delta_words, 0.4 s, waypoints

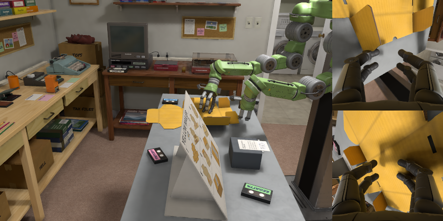R 222 608 1417, -30 80 -52, 38 61 70, 45, tips 18 -30 146, 18 31 147, -18 30 147, -18 -30 146. L 407 587 1332, 4 80 60, 18 -60 78, 41, tips 18 31 146, 18 -26 146, -18 -31 147, -18 31 146. Base. Camera 1522, 0 40 92, 100 -1 0

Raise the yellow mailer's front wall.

R right 4 down 19 away 3 tipright 1 open 23t500500500i500523501m500529501r500500500 L left 23 up 18 tipaway 1 tipleft 5 open 7t500500500i500492500m500500500r500500500 B500500500
